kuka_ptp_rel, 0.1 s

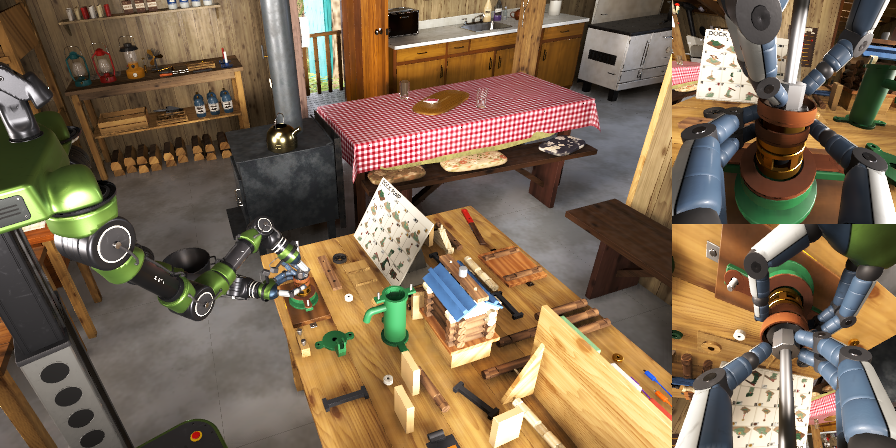R joints -29 24 77 -44 -88 -74, 653 -6 156, 37 12 -92, -31 95 0, 26, tips 0 -22 145, 12 20 147, -12 22 147. L joints -14 8 55 117 -48 -37, 649 0 109, 96 -27 0, -27 -96 1, 49, tips 0 34 145, 12 -32 146, -12 -34 146. Torso joints 719. Base. Camera 77 -1214 1190, 44 72 -54, 83 -56 -7

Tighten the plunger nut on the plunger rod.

R: PTP_REL {A1 1.99, A2 -1.26, A3 1.80, A4 5.20, A5 6.18, A6 -9.91}
R: GRIP(33.7)
R: SET_thumb({thumb_x 0.0, thumb_y -1.7, thumb_z -0.1})
R: SET_index({index_x 0.0, index_y 3.0, index_z 0.0})
R: SET_middle({middle_x 0.0, middle_y 2.5, middle_z 0.0})
L: GRIP(34.6)
